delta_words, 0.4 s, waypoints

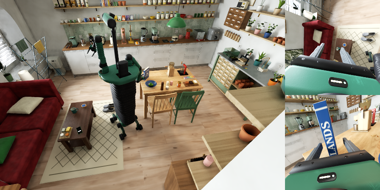R 43 1402 2217, 55 4 84, 84 0 -55, 82. L -810 837 1920, -64 76 9, 77 64 2, 64. Base. Camera 2263, 0 66 75, 100 1 0

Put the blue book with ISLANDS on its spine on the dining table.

R left 35 up 22 near 55 tipaway 0 open 11 L near 1 tipaway 0 B500500500
